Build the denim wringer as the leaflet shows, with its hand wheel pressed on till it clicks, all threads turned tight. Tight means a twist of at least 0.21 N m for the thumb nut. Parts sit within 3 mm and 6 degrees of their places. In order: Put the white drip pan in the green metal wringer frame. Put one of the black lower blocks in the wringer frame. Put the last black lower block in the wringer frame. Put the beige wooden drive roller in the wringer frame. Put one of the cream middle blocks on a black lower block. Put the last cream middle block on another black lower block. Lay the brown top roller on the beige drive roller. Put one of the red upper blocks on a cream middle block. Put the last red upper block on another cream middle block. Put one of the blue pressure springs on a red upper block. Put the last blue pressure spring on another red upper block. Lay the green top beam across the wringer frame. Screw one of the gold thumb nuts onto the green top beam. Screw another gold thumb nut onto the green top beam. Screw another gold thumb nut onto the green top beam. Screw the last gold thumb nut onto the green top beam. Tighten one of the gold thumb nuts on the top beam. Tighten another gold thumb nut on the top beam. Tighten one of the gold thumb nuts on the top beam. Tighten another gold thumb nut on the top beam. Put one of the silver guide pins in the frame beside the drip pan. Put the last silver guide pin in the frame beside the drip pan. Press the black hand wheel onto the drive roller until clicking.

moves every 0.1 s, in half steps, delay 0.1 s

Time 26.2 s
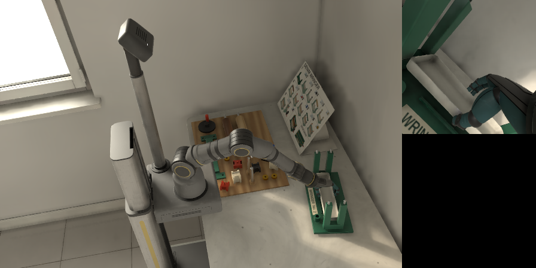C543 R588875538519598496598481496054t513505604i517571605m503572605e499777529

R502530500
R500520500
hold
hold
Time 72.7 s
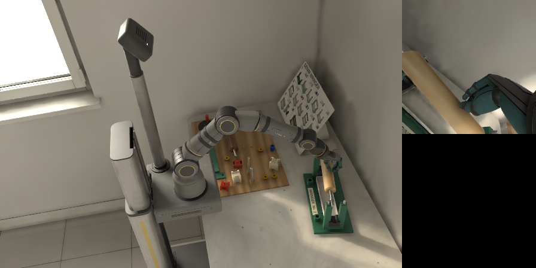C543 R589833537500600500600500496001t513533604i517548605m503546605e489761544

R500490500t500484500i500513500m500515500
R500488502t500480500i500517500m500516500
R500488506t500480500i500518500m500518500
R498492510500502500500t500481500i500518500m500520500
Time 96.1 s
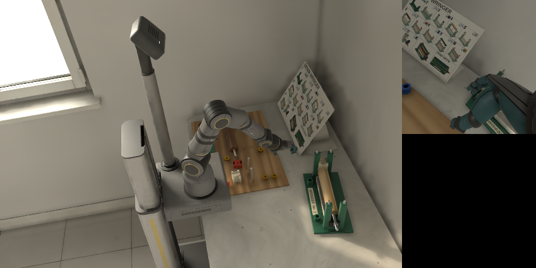C543 R548851583495597526599500517063t513501604i518577606m503577605e480748537

hold
B497500500
B487500500
B472500500
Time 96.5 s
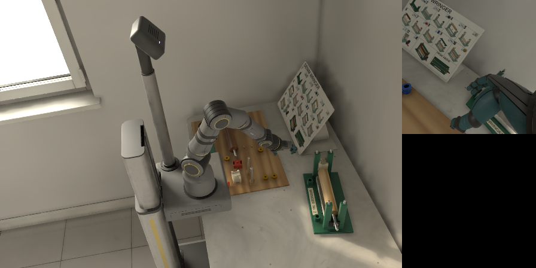C543 R548851583495596526599500517063t513501604i518577606m503577605e480748537

R496496498 B458500500
B447501499
B439501499
B434501499
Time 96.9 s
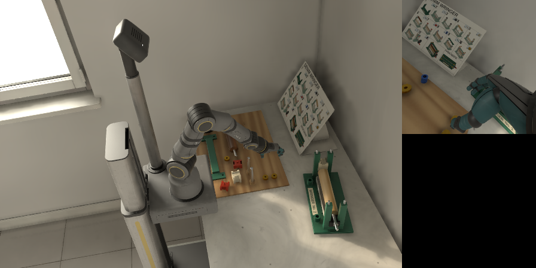C543 R533851581495596526599500517063t513501604i518577606m503577605e465748535

B434500500
B439501500
B447501500
B457501499
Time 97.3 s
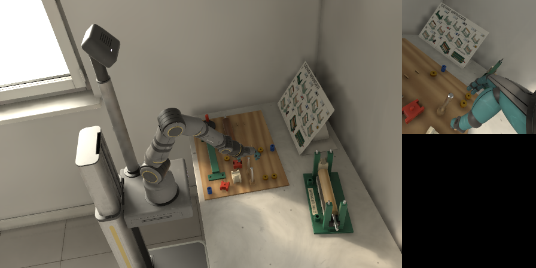C543 R504851578496596526599500516063t513501604i518577606m503577605e439748533

B470500500
B485500500
hold
hold
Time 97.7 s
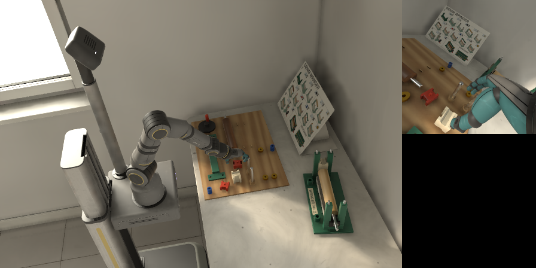C543 R493851577496596526599500516063t513501604i518577606m503577605e426748531

hold
hold
hold
hold
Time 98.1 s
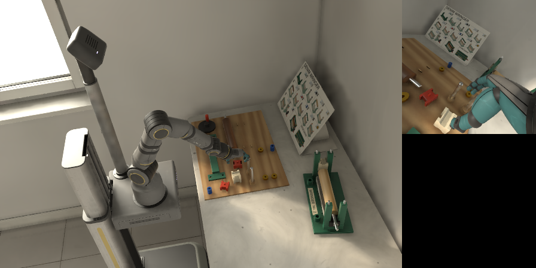C543 R494851577495596526599500516063t513501604i518577606m503577605e426748531

R498516498
R496532498
R498548498
R502550500
R502536500
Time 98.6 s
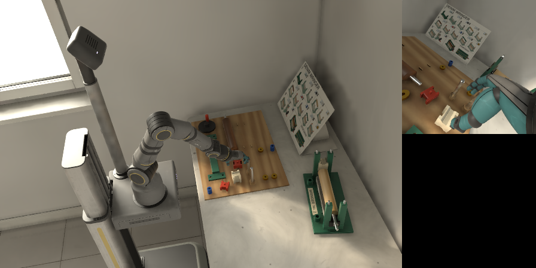C543 R494855577495596526599500516063t513501604i518577606m503577605e429750530

R502520500
hold
hold
hold
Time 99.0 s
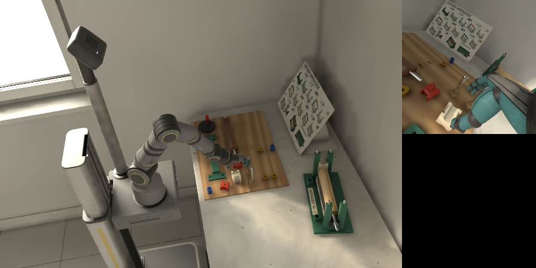C543 R494860577495596526599500516063t513501604i518577606m503577605e433752530

R498518500498500500500t500505500i500499499m500497500
R496538498t500507500i500496499m500495500
R496554498t500507500i500496500m500495500
R496556496500502498500t500505500i500494500m500495500
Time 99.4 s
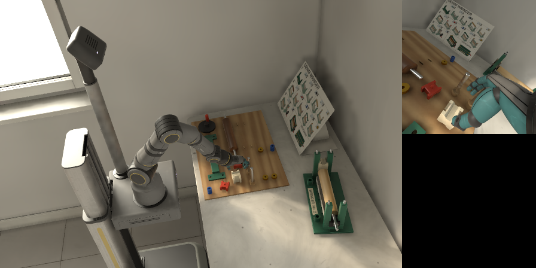C543 R493863577495597525599500516056t513506604i518574605m503574605e435753530

R498550498t500504500i499497500m500499500
R498542498t500512500i499491500m500497500
R498536500t500503500i500498500m500499500
R500532498t500498500m500498500
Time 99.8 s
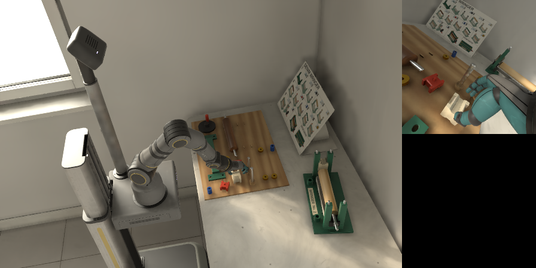C543 R493871577496597525599500516043t513514604i517567605m503571605e442759529

R500530498
R500528498
R500520500i500501500
R500512500
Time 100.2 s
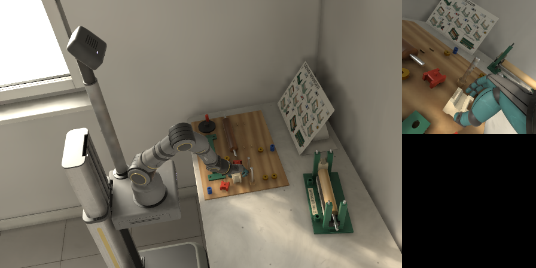C543 R493876577497597525599499516046t513510604i518569605m503570605e446762528

hold
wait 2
Rt500503500i500497500m500497500
Rt500506500i500495500m500495500
Ri500495500m500495500
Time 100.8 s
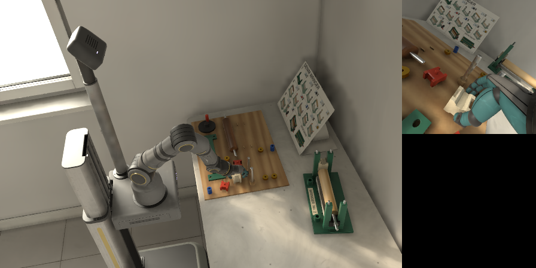C543 R493877577497597525599499516046t513510604i518569605m503569605e447764528

Ri500495500m500495500
Rt500504500i500496500m500495500
Ri500495500m500495500
Rt499500500i499500500m500500499
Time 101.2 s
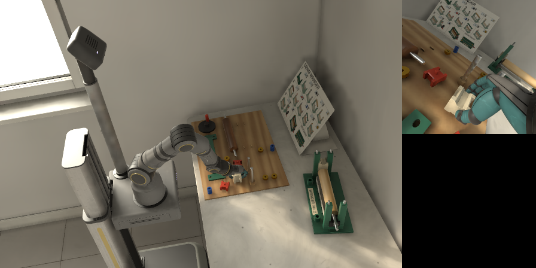C543 R493877577497597525599499516035t513515604i518563605m504563605e447764528

Rt500510499i500494499m500498499
Rt501521495i500488497m500495498
Rt502527492i500484496m500491498
Ri499484496
